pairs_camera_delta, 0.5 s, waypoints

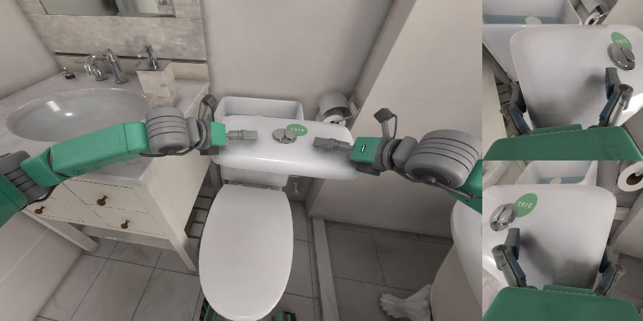R 249 -31 508, -37 -13 92, 89 25 39, 116. L -15 -63 538, 59 -3 81, 81 -5 -59, 116. Base. Camera 1218, 0 -70 -71

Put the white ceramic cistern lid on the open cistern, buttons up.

R: position x=-20 y=-118 z=+53 rotation rx=+1.7 ry=-1.1 rz=+1.2 | L: position x=+16 y=-113 z=+49 rotation rx=+0.9 ry=+5.0 rz=+2.0 | base forward=+0 left=+0 turn_left=+0.0
